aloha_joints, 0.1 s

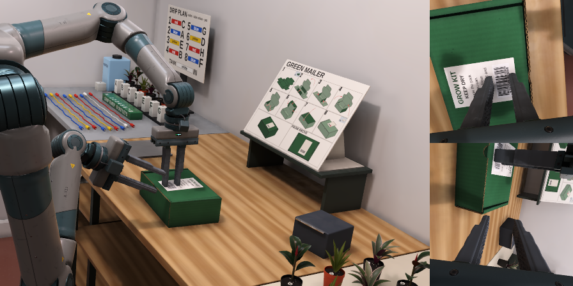R joints 9 -1 -57 138 -48 -98 -55, 489 -12 142, 91 -5 -41, 41 -3 91, 40. L joints 105 21 -123 101 99 -61 -20, 591 97 88, 1 0 -100, -100 6 -1, 27. Torso joints 724. Base. Camera -158 -1354 721, 50 82 -29, 87 -49 11
[1.828, 0.375, -2.148, 1.763, 1.728, -1.060, -0.346, 0.21, 0.158, -0.014, -0.997, 2.406, -0.835, -1.706, -0.960, 0.32, 0.724, 0.000, 0.000, 0.000]

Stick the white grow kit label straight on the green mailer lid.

[1.813, 0.370, -2.151, 1.747, 1.733, -1.061, -0.359, 0.22, 0.162, -0.016, -0.992, 2.401, -0.830, -1.705, -0.960, 0.32, 0.723, 0.000, 0.000, 0.000]
